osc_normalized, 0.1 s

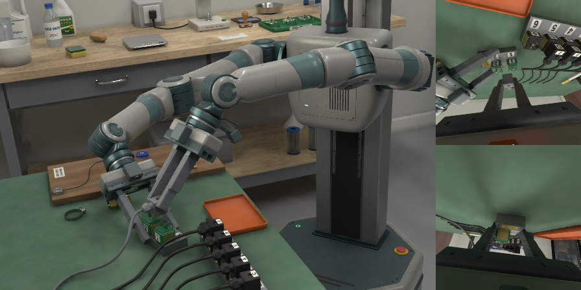R 917 -59 19, 32 75 -58, -92 39 0, 60. L 934 -35 108, 62 -25 -75, 38 92 0, 27. Camera 1761 660 667, -77 -51 -38, -52 85 -6

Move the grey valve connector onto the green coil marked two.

[0.000, 0.000, 0.000, 0.000, 0.000, 0.000, 0.23, -0.020, -0.049, -0.013, 0.000, 0.000, 0.000, 1.00]
